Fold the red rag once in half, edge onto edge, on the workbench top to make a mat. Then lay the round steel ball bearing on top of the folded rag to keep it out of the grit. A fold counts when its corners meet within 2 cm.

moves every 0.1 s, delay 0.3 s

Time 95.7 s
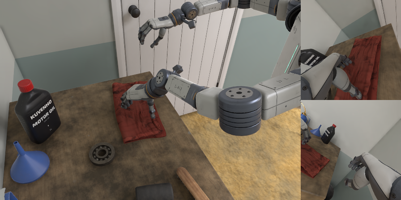C543 R494628480452587486417450477036t515521624i521572625m504572626r488573622l473575610e601589511 L487653404494600504582507443091t513514622i521408625m505407625r487408622l473407608e540583332

L509503483
L511501481
L511501481
L512501483
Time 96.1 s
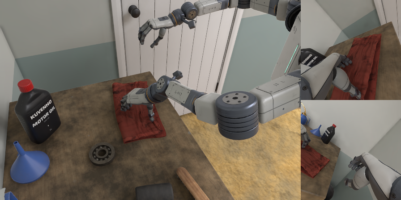C543 R494628480452587486417450477036t515521624i521572625m504572626r488573622l473575610e601589511 L487657404491599506582511443091t513514622i521408625m505407625r487408622l473407608e541587331

L513501483
L514500485
L515500486500500500500e512496484
L516498488
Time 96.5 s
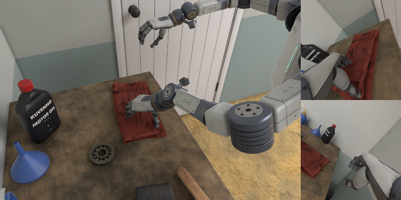C543 R494628480452587486417450477036t515521624i521572625m504572626r488573622l473575610e601589511 L492657397491599506582511443091t513514622i521408625m505407625r487408622l473407608e546587323

L515493490
L509487493
L503482495
L499481498
